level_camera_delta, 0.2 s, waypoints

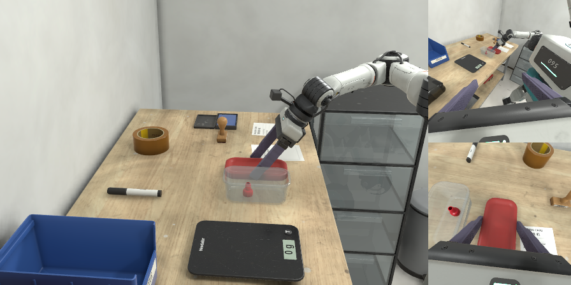R 114 565 1052, -56 83 5, 9 0 100, 97. L 413 306 442, -28 49 83, 84 -29 46, 128. Camera 1464, 0 43 90, 100 0 0

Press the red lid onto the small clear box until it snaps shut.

R500489500500500499490 L500500500
